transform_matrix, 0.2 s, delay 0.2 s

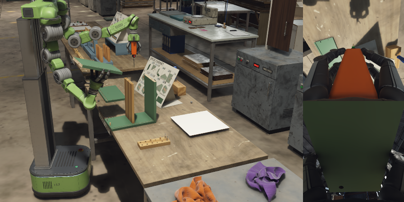R 411 -438 376, 33 10 94, 46 -89 -6, 126, tips 19 -85 139, 18 86 138, -18 86 139, -18 -86 138. L 622 198 294, 0 0 -100, 100 3 0, 35, tips 20 24 145, 18 -26 146, -18 -25 146, -18 26 146. Base. Camera 598 -2473 988, 6 92 -39, 100 -6 0
right matrix: -0.828 0.458 0.325 0.411 -0.450 -0.887 0.102 -0.438 0.336 -0.062 0.940 0.376; gripper: 0.126; thumb: 0.019 -0.085 0.139; index: 0.018 0.086 0.138; middle: -0.018 0.086 0.139; ring: -0.018 -0.086 0.138
left matrix: -0.030 1.000 0.002 0.622 1.000 0.030 0.002 0.198 0.002 0.002 -1.000 0.294; gripper: 0.035; thumb: 0.020 0.024 0.145; index: 0.018 -0.026 0.146; middle: -0.018 -0.025 0.146; ring: -0.018 0.026 0.146
base: 0.000 0.000 0.000

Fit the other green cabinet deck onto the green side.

right matrix: -0.708 0.452 0.543 0.437 -0.363 -0.892 0.268 -0.436 0.606 -0.007 0.795 0.354; thumb: 0.019 -0.052 0.149; index: 0.018 0.038 0.150; middle: -0.018 0.034 0.150; ring: -0.018 -0.033 0.149
left matrix: -0.030 1.000 0.002 0.622 1.000 0.030 0.002 0.198 0.002 0.002 -1.000 0.295; gripper: 0.020; thumb: 0.019 -0.006 0.131; index: 0.017 0.018 0.123; middle: -0.019 0.018 0.123; ring: -0.019 -0.017 0.124
